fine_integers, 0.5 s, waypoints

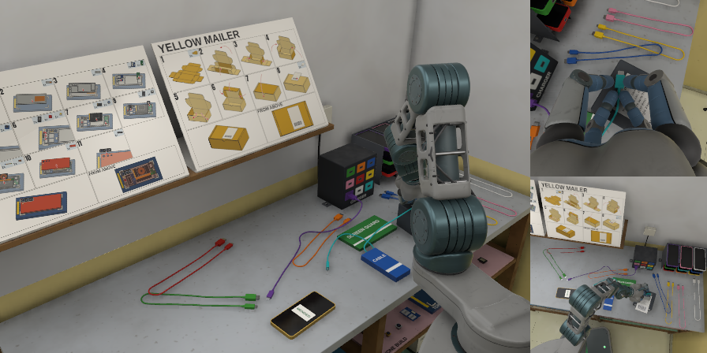R 354 -502 98, 0 -67 -74, -71 53 -47, 19, tips 0 -24 157, 24 0 157, 0 14 157, -14 0 158. Base. Camera 37 814 854, 48 -74 -47, -85 -53 -1
35395,-50219,9802,10284,-24951,9593,1928,0,-2436,15720,2394,0,15747,0,1392,15679,-1439,0,15765,0,0,0

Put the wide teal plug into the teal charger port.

35235,-51083,9953,10253,-24940,9581,2308,0,-2441,15718,2404,0,15743,0,1808,15773,-2264,0,15746,2,-1,-3
